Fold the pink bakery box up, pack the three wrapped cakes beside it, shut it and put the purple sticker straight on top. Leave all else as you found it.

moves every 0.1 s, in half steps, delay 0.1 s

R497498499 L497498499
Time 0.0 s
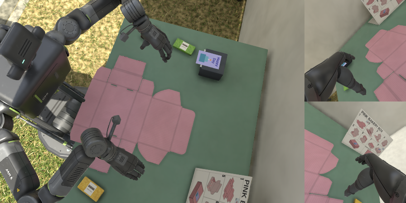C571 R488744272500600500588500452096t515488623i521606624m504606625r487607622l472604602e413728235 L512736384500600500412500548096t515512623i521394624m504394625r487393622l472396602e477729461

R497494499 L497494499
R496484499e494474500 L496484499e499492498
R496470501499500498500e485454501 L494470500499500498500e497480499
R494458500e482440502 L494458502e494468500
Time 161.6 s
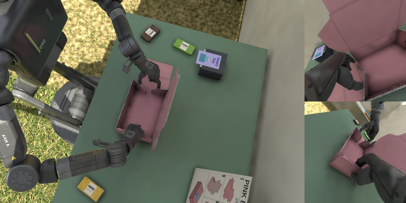C571 R492777303519598502534491594004t515539623i523558624m506559623r490543557l479541553e404716261 L508771362494597475404501527050t515497625i515409625m506456574r490460566l479461560e461737456

R495502497t502521490l500501498
R495502495t501517493i499493498m500494498 Lt500501499
R495504497t501520491i498491496m499492497 Lt500500499
Rt502523489i498489495m499491496
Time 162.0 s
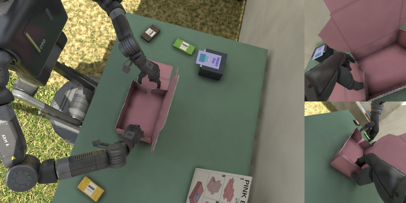C571 R491777303518598503534491594004t516539623i523558624m506559623r490543555l478542551e404716261 L508771362494597474404501527050t515498625i515409625m506456574r490460566l479461560e461737456

R498506498t502526487i498487495m500489495
hold
Rt502528487i498486495m500488495
hold
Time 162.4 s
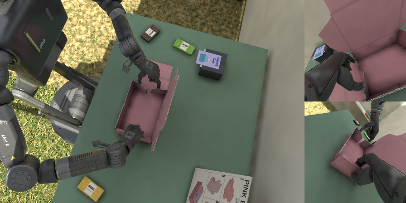C571 R491777303519598503534491594004t515540623i523558624m507559623r490543555l478542551e404716261 L508771362494597474404501527050t515497624i515409625m506456574r490460566l479461560e461737456

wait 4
L498498500
hold
hold
hold
L502480512498508498500t501498498i500505494
L505464522496518499500t501492492i500510486
L505470520495528497500t501488483i501511483
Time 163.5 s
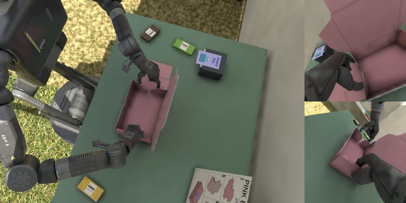C571 R491777303519598503534491594004t515540623i522558624m507559623r490543555l478542551e404716261 L507770363494596474404502529048t515496624i515411624m506456574r490460566l479461560e461736457

L501484510495534497500t500490485i501510488
L499490506495538497500t500490490i501509495
L499490504494538497500t500494497i500503499
L498492502494538499500i500503500
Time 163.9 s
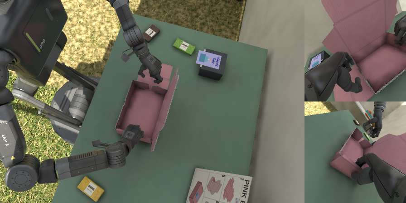C571 R491777303519598503534491594004t515540623i522558624m507559623r490543555l478542551e404716261 L508765366490596473414506551027t516483607i516426608m506456574r490460566l479461560e465730465

L498494500494538499500t500497500i500502500
L498496500494538497500t500500499i501503499
L496500501494538497500t501492498i502510497m500500497r500500498l500500498
L498502498495538497500t500499500i500500501m500501500r499500500l501500500
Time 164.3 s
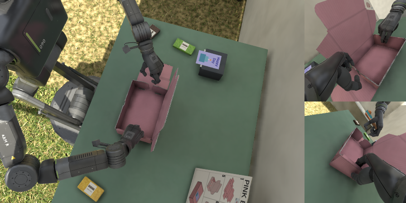C571 R491777303519598503534491594004t515540623i522558624m507559623r490543555l478542551e404716261 L507764366484595472432510573020t516478606i517429607m506456574r490460566l479461560e470723470

L497504496495538497500i499498501m500500501r500500501
L497506496494536497500t500503501r500500501l500500501
L497506496494536497500
L495506495494538497500i500499500
